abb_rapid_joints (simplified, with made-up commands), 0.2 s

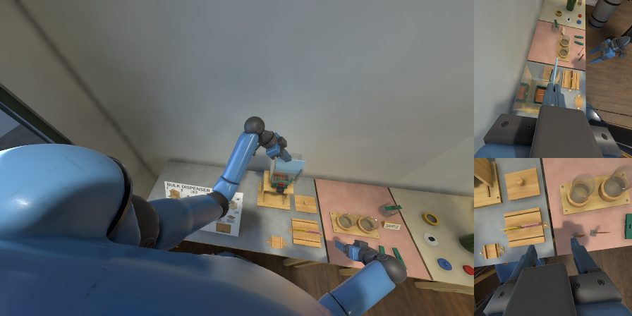R joints 40 -8 104 20 -83 -56, 405 -389 181, 40 11 -91, 27 -96 0, 69. L joints -10 25 105 42 -104 -46, 569 -12 456, 18 -68 -71, -97 -25 0, 2. Torso joints 845. Base. Camera 99 29 1003, 56 23 -79, 39 -92 0
T_ROB_R: MoveAbsJ [40.2,-7.7,104.3,20.4,-82.5,-55.9], v10, fine, tool0;
T_ROB_R: g_MoveTo 69.0;
T_ROB_L: MoveAbsJ [-9.5,25.5,104.9,41.6,-103.8,-46.0], v10, fine, tool0;
T_ROB_L: g_MoveTo 1.6;
Set_torso [845.0];
Set_base [0.0,0.0,0.0];

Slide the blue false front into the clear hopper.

T_ROB_R: MoveAbsJ [40.3,-7.7,104.3,20.4,-82.5,-56.0], v10, fine, tool0;
T_ROB_L: MoveAbsJ [-9.6,22.6,102.3,40.8,-99.5,-49.7], v200, fine, tool0;
T_ROB_L: g_MoveTo 0.0;
Set_base [0.1,0.1,0.0];
